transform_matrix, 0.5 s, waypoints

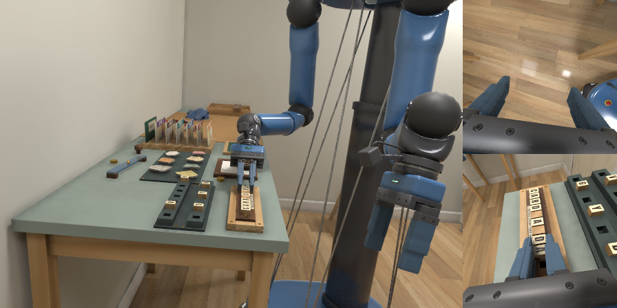R 415 22 46, 43 68 -59, 85 -53 0, 21. L 427 460 86, 32 9 -94, -45 -87 -23, 94. Base. Camera 896 736 348, -50 -83 -25, -86 50 7
right matrix: 0.312 0.849 0.427 0.415 0.501 -0.529 0.685 0.022 0.807 0.000 -0.591 0.046; gripper: 0.021
left matrix: 0.838 -0.446 0.315 0.427 -0.493 -0.866 0.087 0.460 0.234 -0.229 -0.945 0.086; gripper: 0.094
base: 0.000 0.000 0.000

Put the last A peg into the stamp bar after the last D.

right matrix: 0.323 0.849 0.419 0.415 0.512 -0.529 0.677 0.022 0.796 -0.005 -0.605 0.046; gripper: 0.036
left matrix: 0.838 -0.446 0.314 0.429 -0.493 -0.866 0.087 0.460 0.233 -0.228 -0.946 0.086
